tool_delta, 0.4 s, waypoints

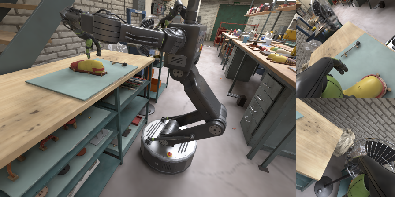R 137 99 1317, 0 100 1, -87 0 49, 83, tips 15 -2 125, 24 96 125, 6 97 125, -10 40 66, -22 39 60. L -312 213 818, -1 100 0, -37 0 -93, 63, tips 14 -7 125, 23 -85 126, 7 -86 125, -10 -41 59, -22 -41 53. Base. Camera 1178, 4 52 85, 100 -7 0

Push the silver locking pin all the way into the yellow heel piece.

R500500500500500500501t500500500i500500500m500500500r500500500l500500500 L511477489500500500504t501502500i500498500m500498500r500501506l501501505 B500500500
